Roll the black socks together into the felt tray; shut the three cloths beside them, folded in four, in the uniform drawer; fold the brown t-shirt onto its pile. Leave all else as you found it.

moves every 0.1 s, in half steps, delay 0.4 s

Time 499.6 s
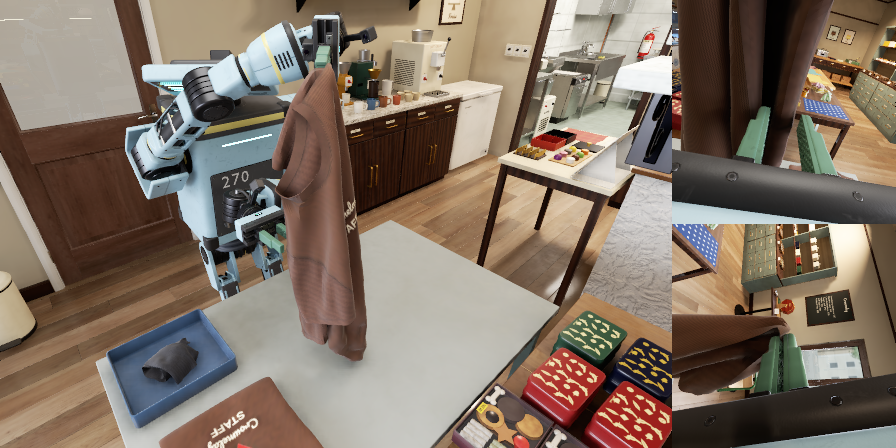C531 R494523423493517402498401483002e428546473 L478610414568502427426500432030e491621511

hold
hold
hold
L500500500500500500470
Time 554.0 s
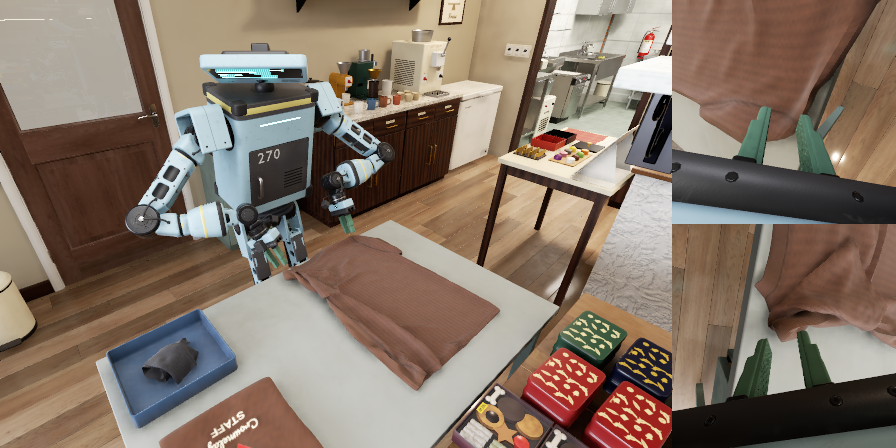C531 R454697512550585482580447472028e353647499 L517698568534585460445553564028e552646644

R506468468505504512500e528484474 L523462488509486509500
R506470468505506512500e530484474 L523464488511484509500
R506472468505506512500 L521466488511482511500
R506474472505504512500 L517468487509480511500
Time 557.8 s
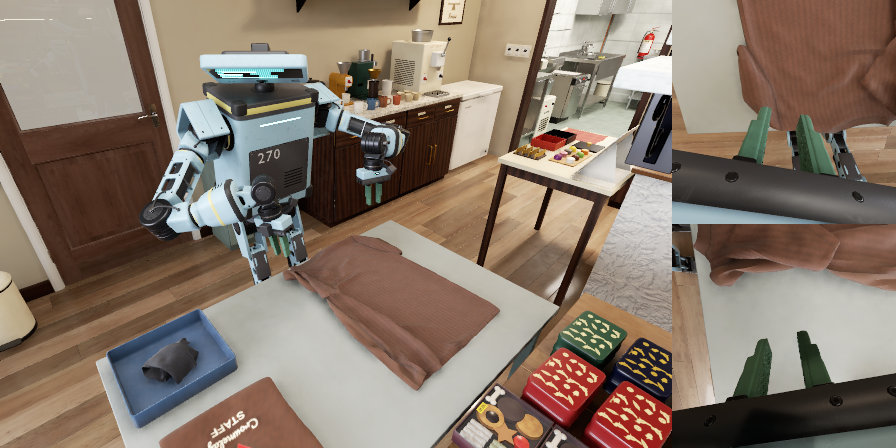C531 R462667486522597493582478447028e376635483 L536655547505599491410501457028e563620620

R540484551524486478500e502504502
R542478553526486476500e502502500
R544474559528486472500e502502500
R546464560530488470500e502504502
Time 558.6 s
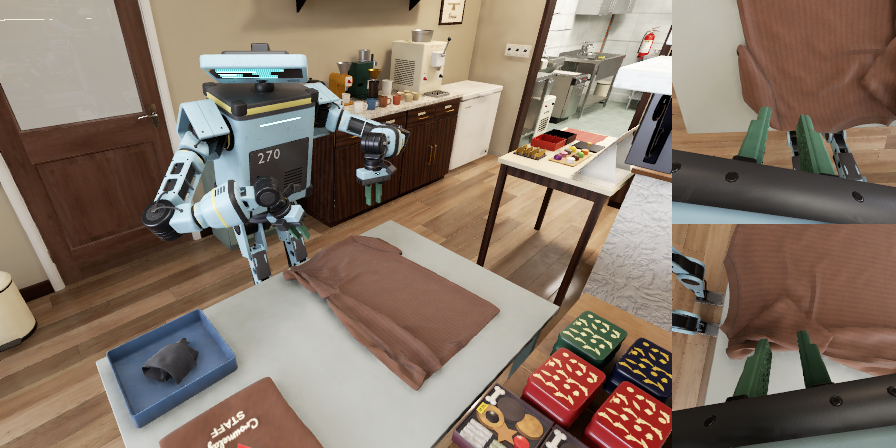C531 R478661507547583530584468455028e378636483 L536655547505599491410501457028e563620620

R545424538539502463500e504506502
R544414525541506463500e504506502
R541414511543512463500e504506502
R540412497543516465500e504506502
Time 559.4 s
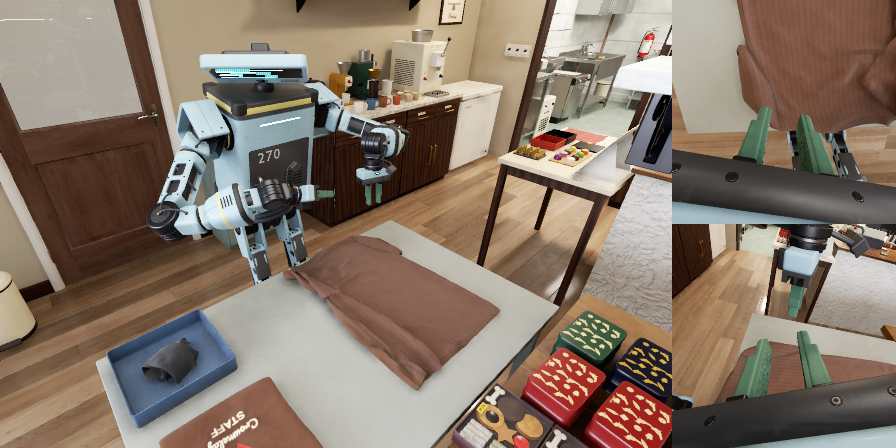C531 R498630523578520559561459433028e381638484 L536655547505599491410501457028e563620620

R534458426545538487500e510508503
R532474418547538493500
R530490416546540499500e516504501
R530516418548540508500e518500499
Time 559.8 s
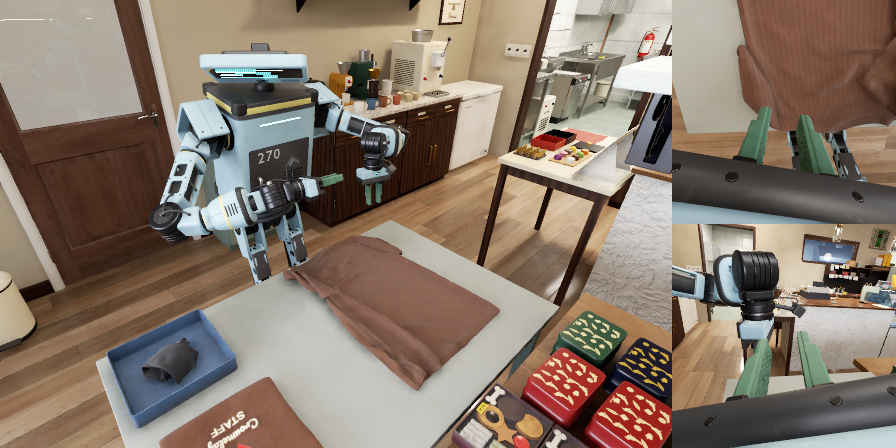C531 R506613515589485542538474411028e382639484 L536654547505599491410501457028e563620620

R532536424547538518500e524496498
R533550436546534524500e528494496
R530568448546530530500e533492494
R525576462542526533500e533488492
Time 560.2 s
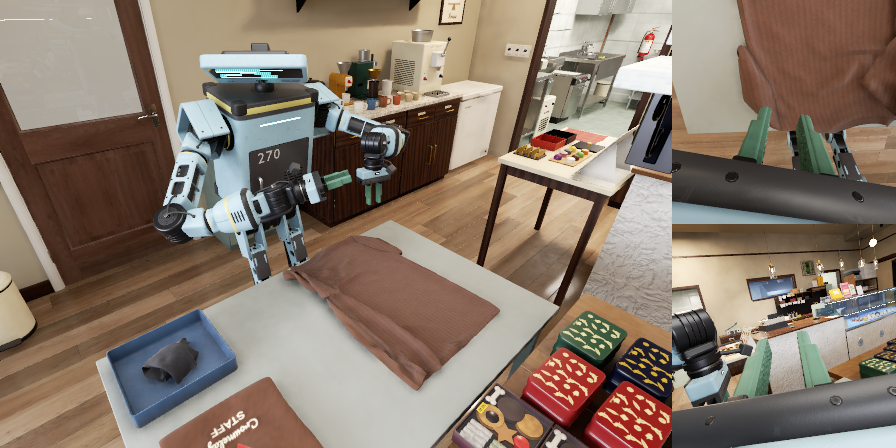C531 R512608499596473512513503401028e385640485 L536655547505599491410501457028e563620620

R518580471537524537500e533482492
R510582479533522541500e533480492
R499580484531520544500e531480492
R489580485527520546500e529480494
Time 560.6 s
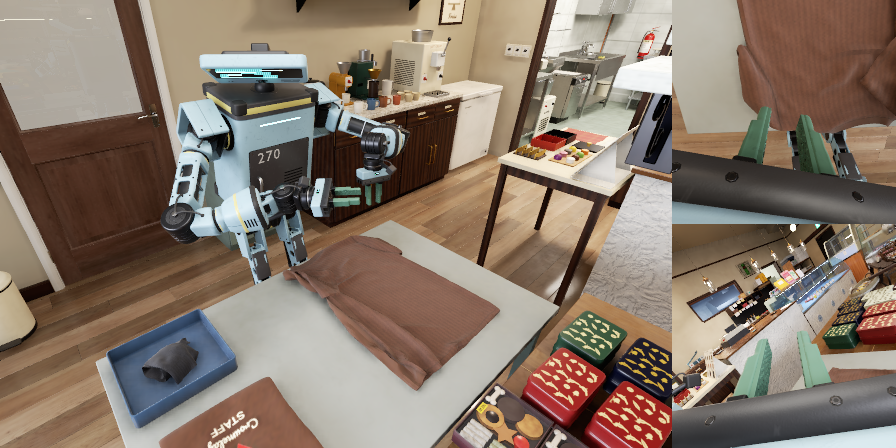C531 R520621483597495477481540410028e392638483 L536655547505599491410501457028e563620620

R479572488522516548500e527480494
R469564492518514550500e523480494
R458560495516510549500e520484496
R452548496514508547500e514484495
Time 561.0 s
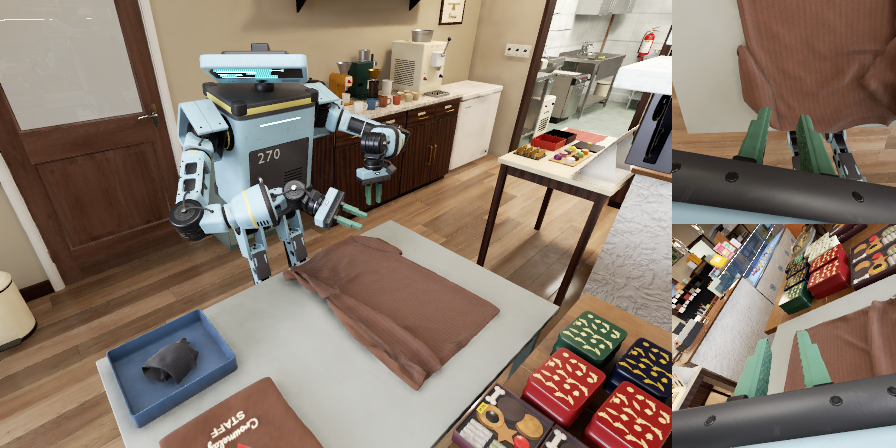C531 R521637479590527465456550425028e398635482 L536655547505599491410501457028e563620620

R450540500515504545500e512486497
R450532504515500543500e512488497
R449522506513498541500e510488499
R449518508513496537500e508490499
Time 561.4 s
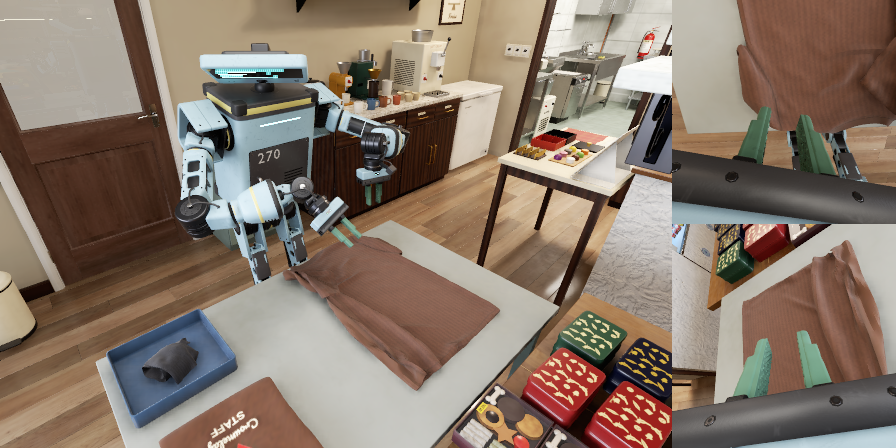C531 R513653477566565463430537439028e403630481 L536655547505599491410501457028e563620620

R451508510514494533500e506490498
R455508511512494531500e506494498
R459502511510494527500e508494499
R463500511510492525500e506494498
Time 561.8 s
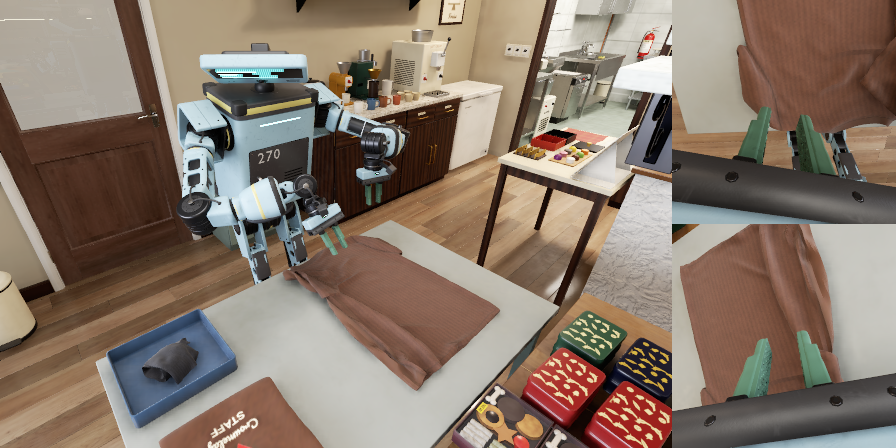C531 R503659478544585470421521442028e405629481 L536655547505599491410501457028e563620620

R467498512510492521500
R473498510509494517500
R479498506507494515500
R486496505505496510500
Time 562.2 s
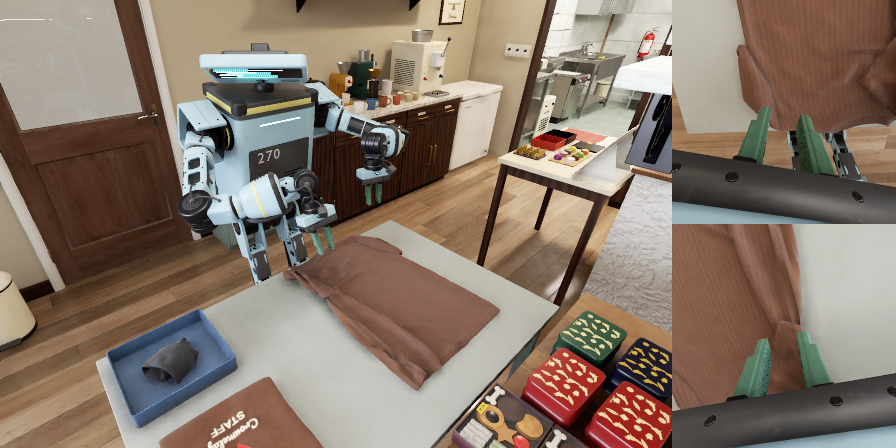C531 R493660480525595480420508440028e406627480 L536655547505599491410501457028e563620620

R490498505504498506500
R494500502502498504500
R496500500
hold
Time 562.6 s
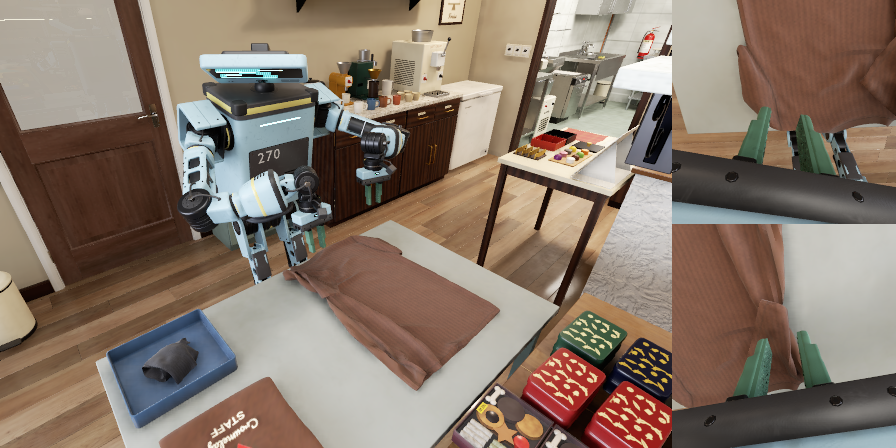C531 R487660482512598487423501436028e406626480 L536655547505599491410501457028e563620620

hold
hold
B500501499
B499503498
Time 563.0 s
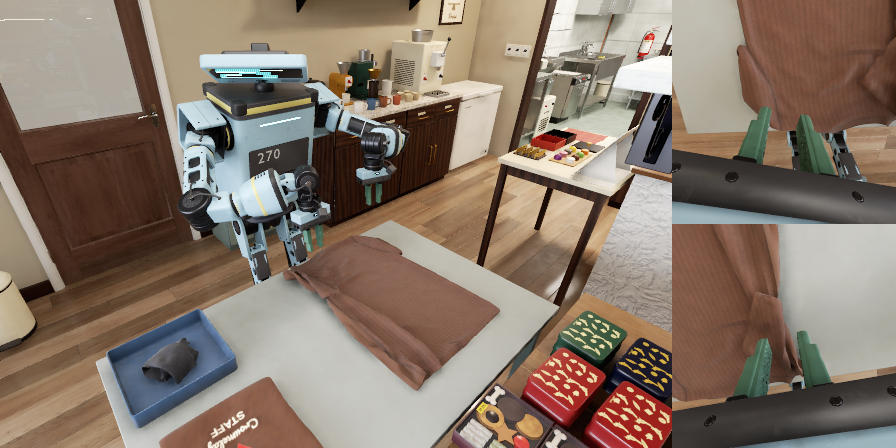C531 R485660483509599489424500435028e406625480 L536655547505599491410501457028e563620620

B498506497
B498508496
B498510494
B497512493
B496515492
B496517491
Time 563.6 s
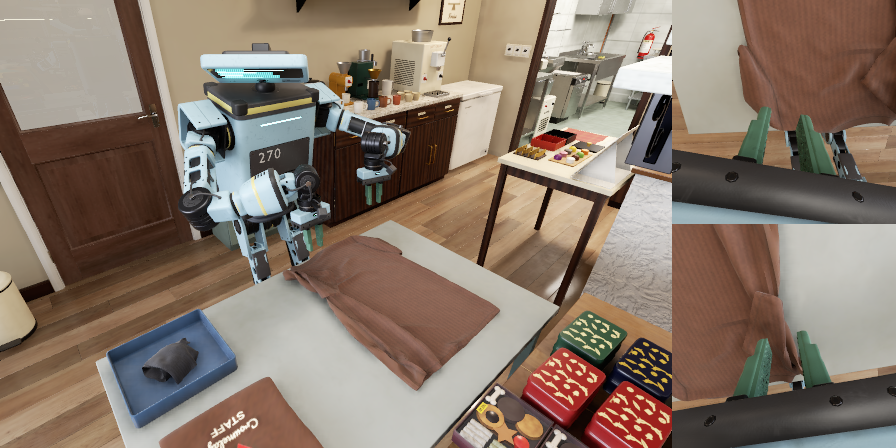C531 R486660484509599489424500435028e406625481 L537655547505599491410501457028e564620620

B495518489
B495520488
B495522487
B494524486
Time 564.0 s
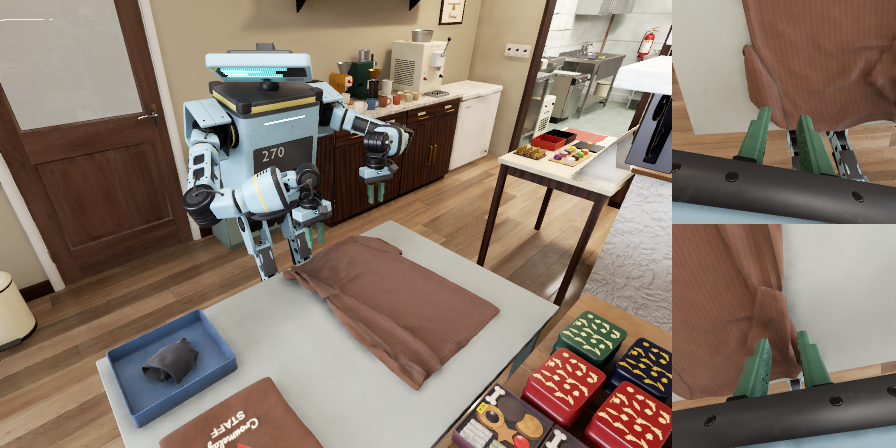C531 R487660488509599489422500437028e408625488 L539655550505599491409501460028e569620623

R502500502 B493526485
B493528485
B493529484
B493530482
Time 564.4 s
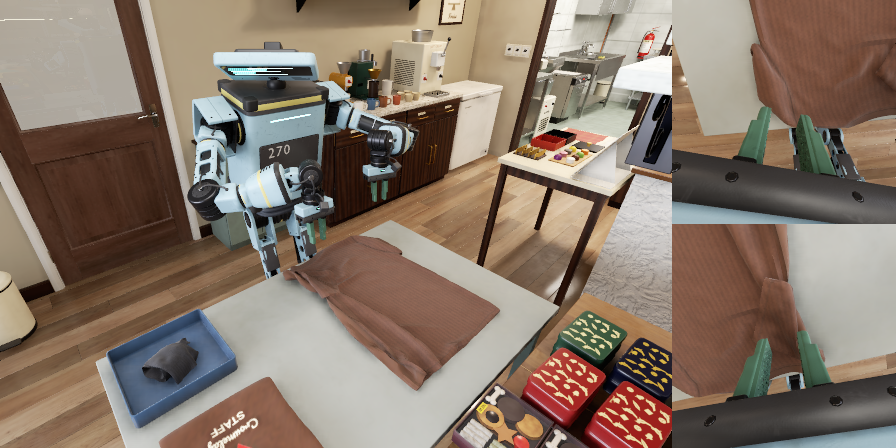C531 R488660493508599489420500440028e408625495 L542655554504599491407501463028e573620625

B492532481
B492534481
B492535481
B491535480
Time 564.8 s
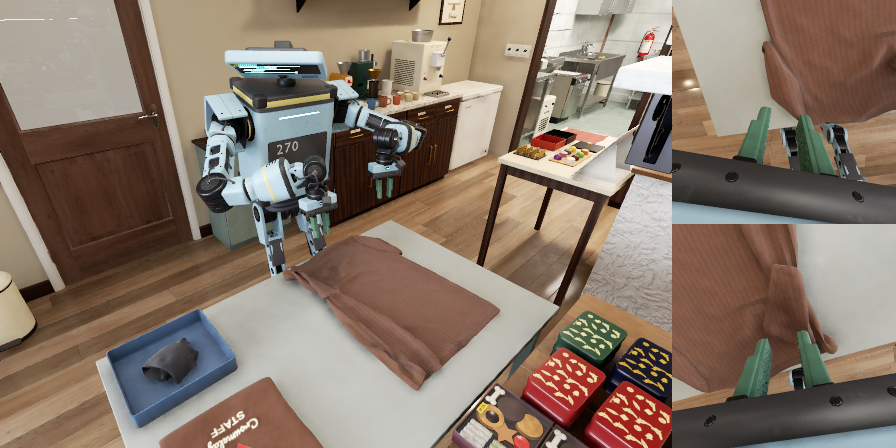C531 R490660503508599488417500445028e411625509 L548655560504599491405501468028e584620629

B491536479
B491537479
B491538478
B491539478
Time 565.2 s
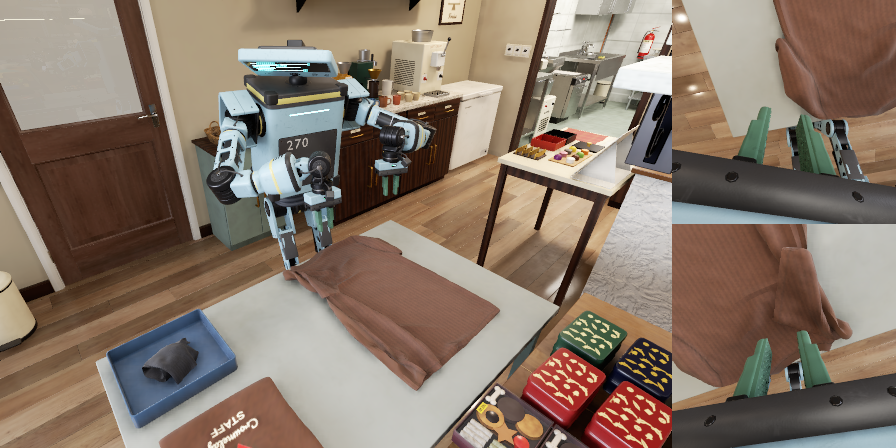C531 R494660512507599488414500450028e415625524 L555655566503599490403501474028e595620633

B491539478
B490540477
B490540477
B490540477
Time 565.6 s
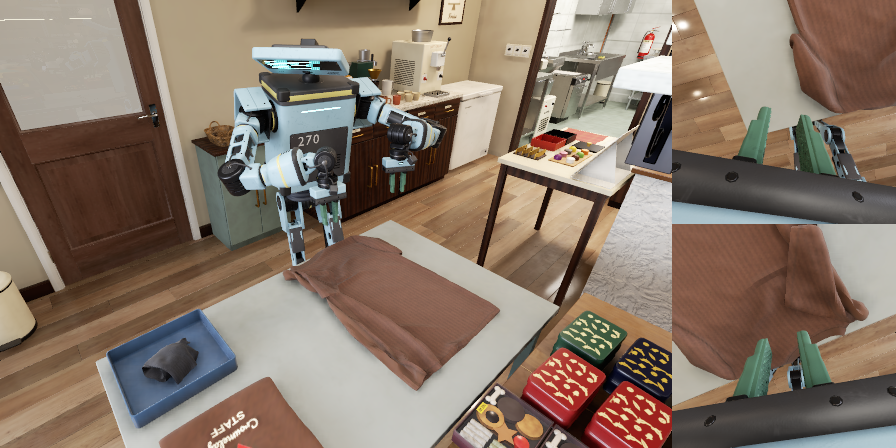C531 R497660521506599487411500455028e419625535 L562655571503599490402501480028e604620635

B491540477
B491540477
B491539478
B490539478
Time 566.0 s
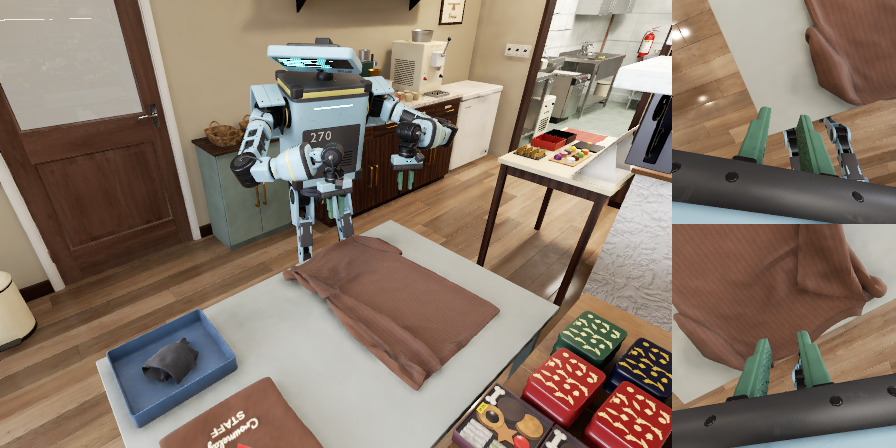C531 R503660532505599487408500461028e425625551 L570655577502599490401501486028e617620638

B490539478
B491538478
B491537478
B491537479
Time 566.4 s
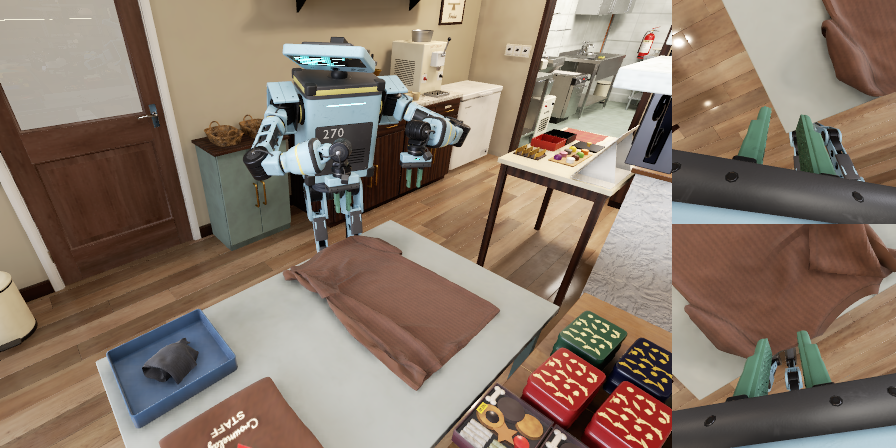C531 R509660543504599487405500469028e435625570 L580655582501599490400501494028e633620640

B492536480
B492534481
B492533481
B492532481
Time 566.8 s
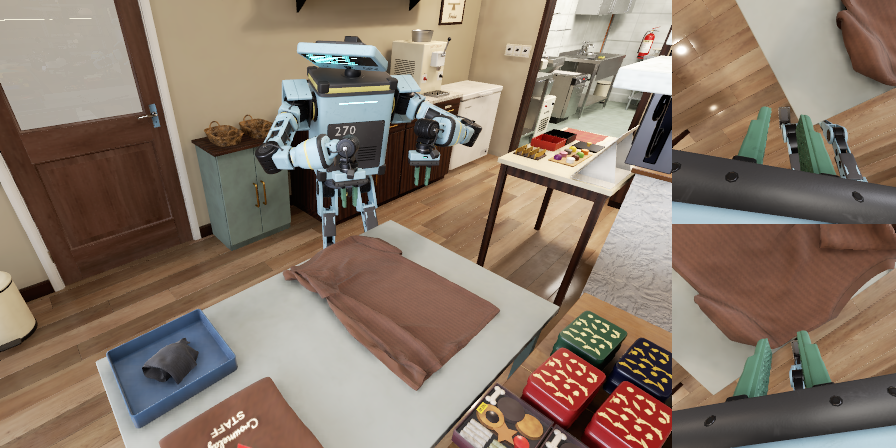C531 R515660552503599486403500475028e443625584 L589655587500599490400501501028e646620641

B492530482
B493529484
B493528485
L500500498500500502500 B494526485
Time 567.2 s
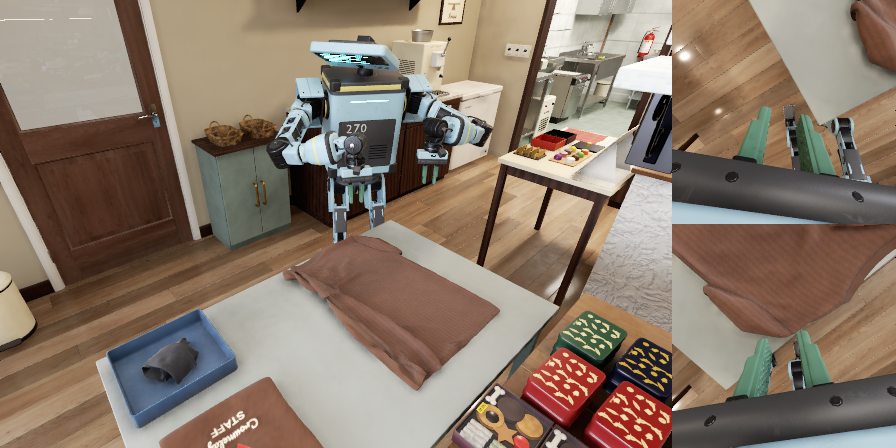C531 R522660560502599486402500481028e451625596 L597655590500599490400501507028e657620641

L500500500 B494524486
B494522487
B495520488
B496518490
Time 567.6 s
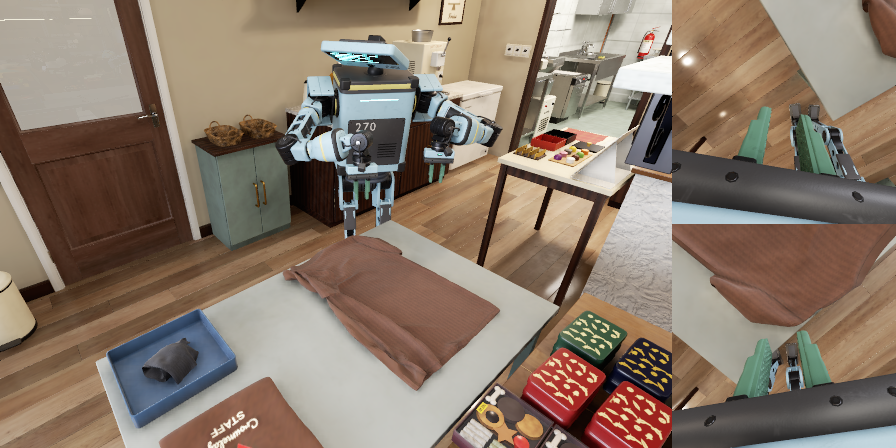C531 R527660565502599486401500485028e457625604 L603655592499599490401500511028e664620640

B496516491
B496514492
B497512493
B497510494
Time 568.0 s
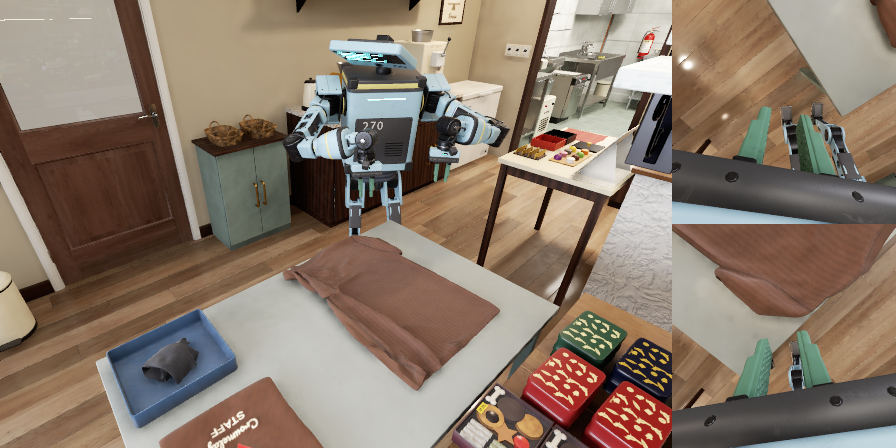C531 R531660570501599486401500489028e463625611 L608655594498599490401500515028e671620640

B498508495
B499506497
hold
B500502498
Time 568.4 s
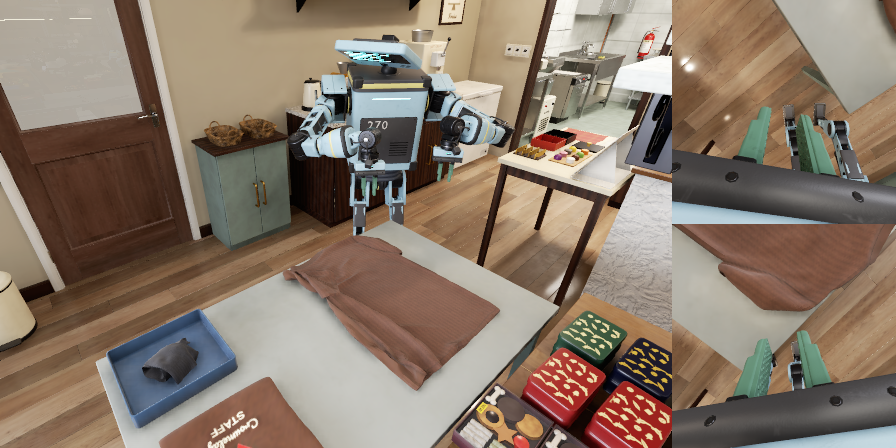C531 R534660573501599486400500491028e467625616 L612655595498599490402500517028e676620639

B504506493
B509513486
B513518481
B513518482
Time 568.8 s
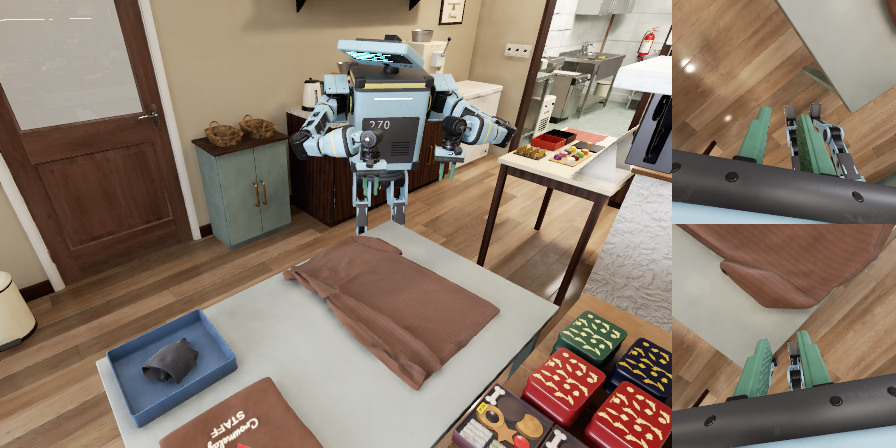C531 R535660573501599486400500492028e469625618 L613655595498599490402500518028e678620639

B508512488
hold
B500500500
B500500500
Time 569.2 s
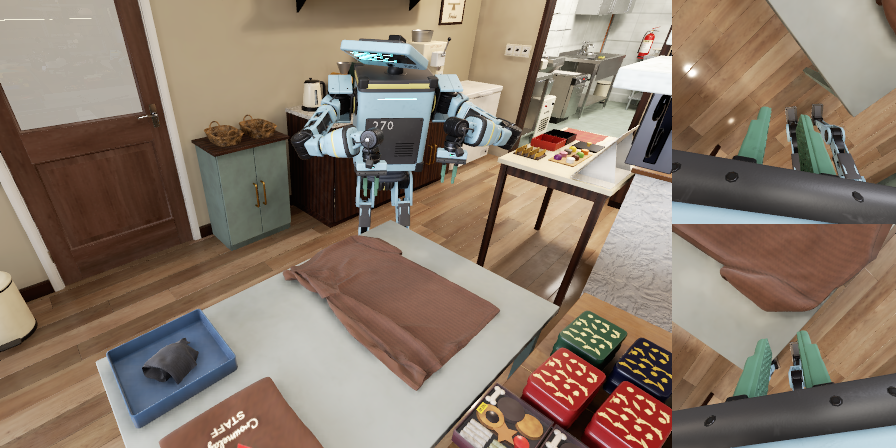C531 R536660570500599486400500497028e472625618 L615655588497599490403500523028e682620629

B501502498
B502503497
B503504496
B504505495
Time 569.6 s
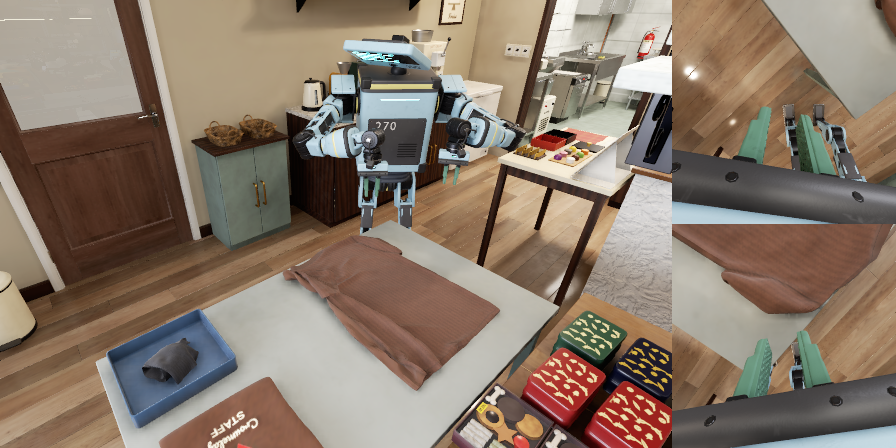C531 R535659571500599486400500498028e473625618 L615654588497599490403500524028e683620627

B504505494
B504505494
B504506494
B504507493
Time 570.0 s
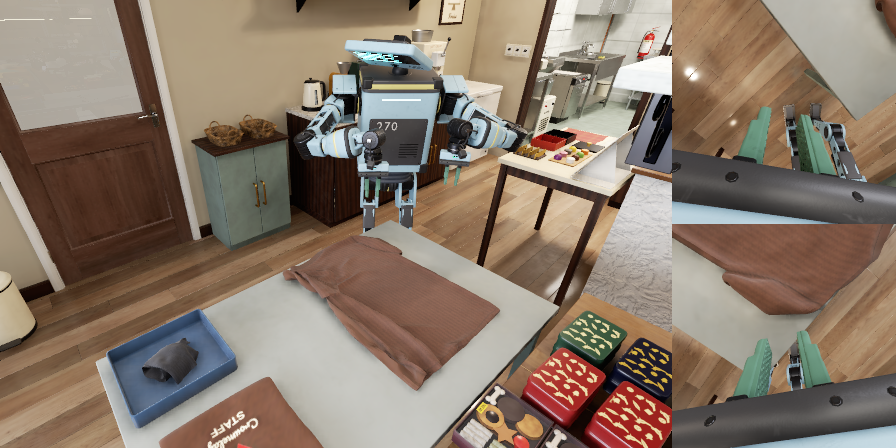C531 R536660570500599486400500499028e473625618 L616655586497599490403500525028e684620625

L500500500 B505507493
B506508492
B506508492
B506508491
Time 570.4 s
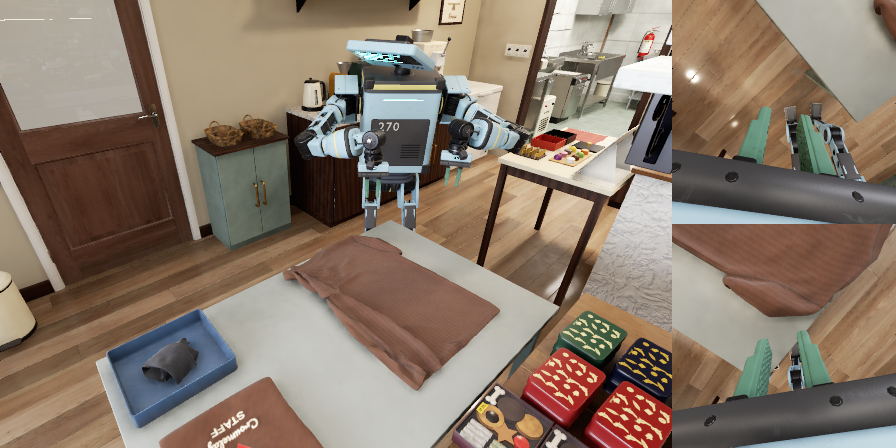C531 R536660569500599486400500501028e474625618 L616655583497599490404500527028e685620622

B506508491
B506509491
B506509491
B506509491
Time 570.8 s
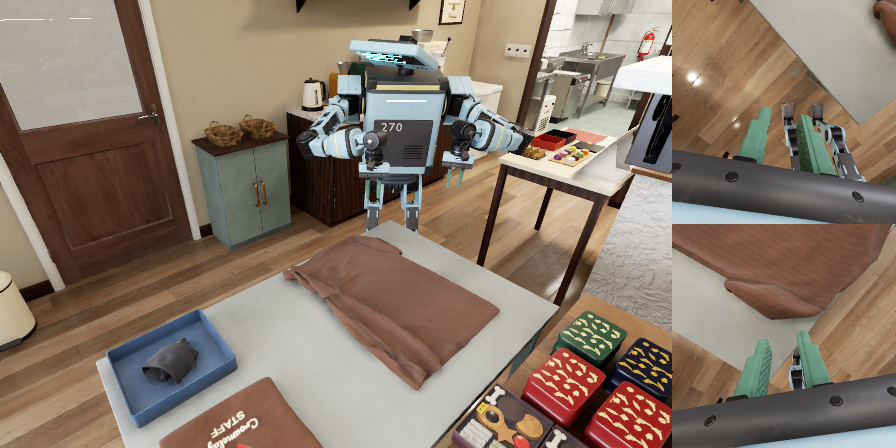C531 R537660567499599486400500504028e476625619 L617655579497599490404500529028e687620615

B506508491
B506508491
B506508491
B505508492
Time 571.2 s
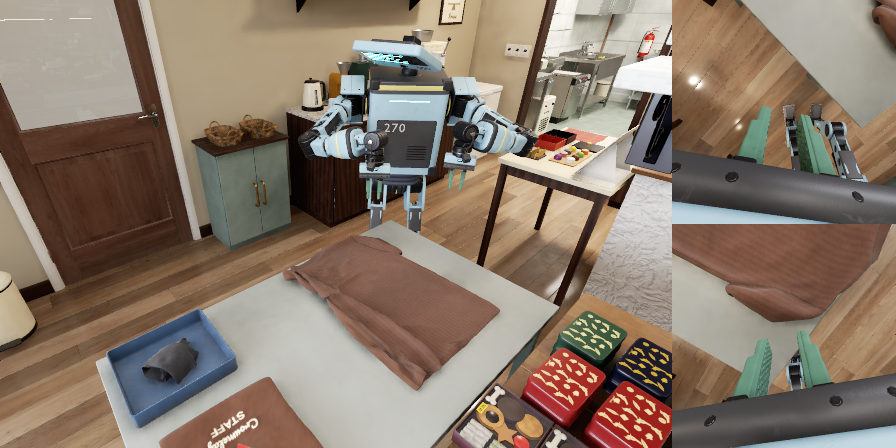C531 R537660566499599486400500506028e478625619 L618655576496599490405500532028e688620611

B505508492
B505508492
B505507492
B505506493
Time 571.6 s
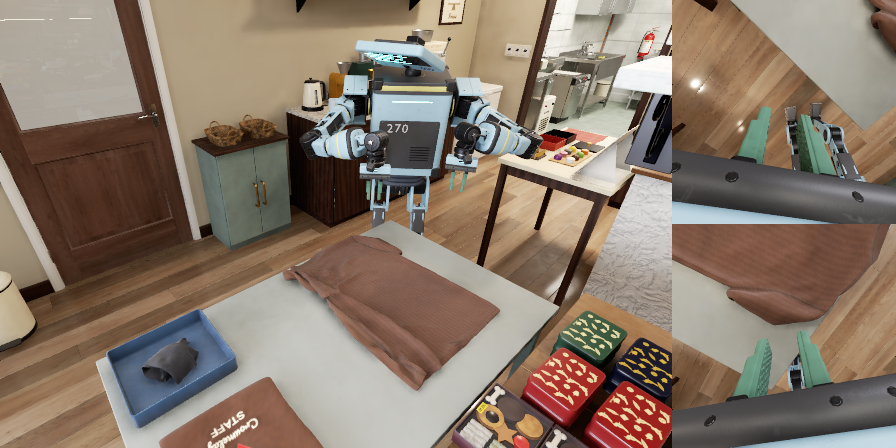C531 R537660564498599486400500509028e480625619 L618655572496599490406500534028e690620605

B504506494
B504506495
B504505495
B503504496
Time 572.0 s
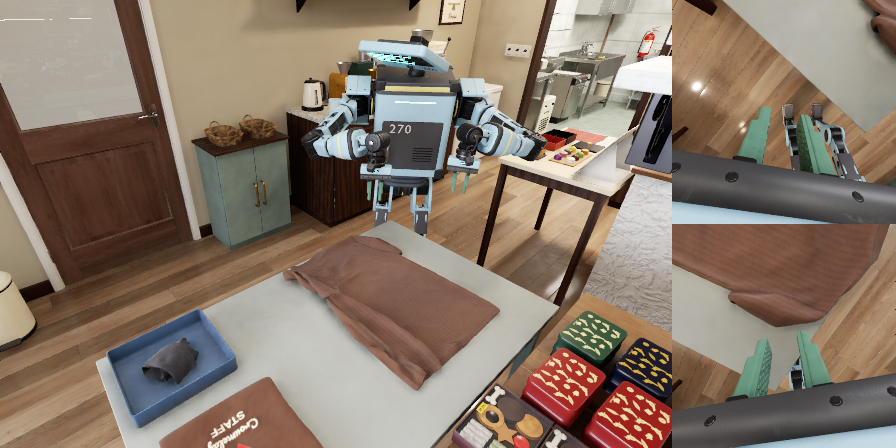C531 R538660563498599486401500512028e482625619 L619655569496599490407500537028e691620599

B502503496
B502503497
B501502498
B501501499
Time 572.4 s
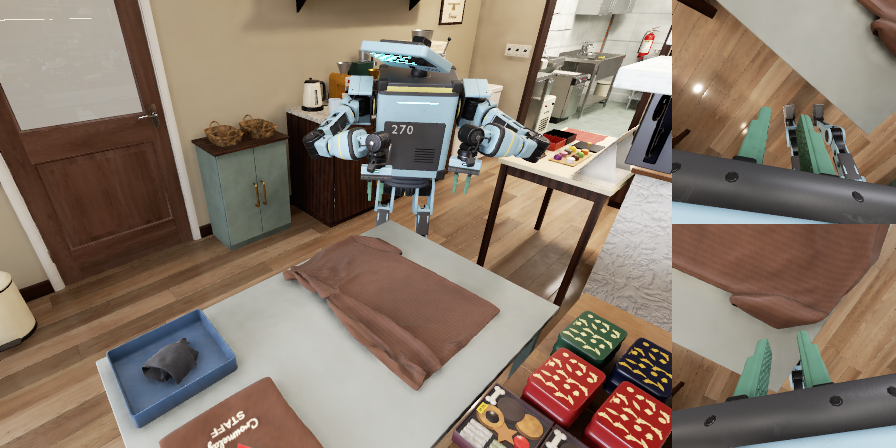C531 R538660562498599486401500513028e483625619 L619655567496599491408500538028e692620596

hold
hold
hold
hold
